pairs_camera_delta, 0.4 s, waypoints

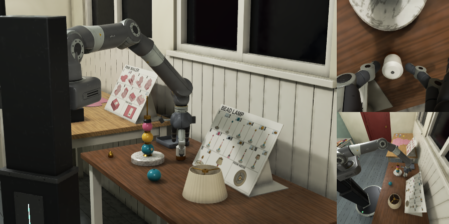R 59 168 2348, 0 97 22, -2 -22 97, 56, tips 0 -41 175, 30 120 161, 0 39 178, -30 121 160. Base. Camera 749, 0 -97 -23

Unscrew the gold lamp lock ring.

position x=-4 y=-64 z=-18 rotation rx=+0.2 ry=+16.6 rz=+3.9 grip=-8 thumb thumb_x=+0 thumb_y=+4 thumb_z=+0 index index_x=+0 index_y=+3 index_z=-3 middle middle_x=+0 middle_y=-4 middle_z=+0 ring ring_x=+0 ring_y=+4 ring_z=-3 | base forward=+0 left=+0 turn_left=+0.0
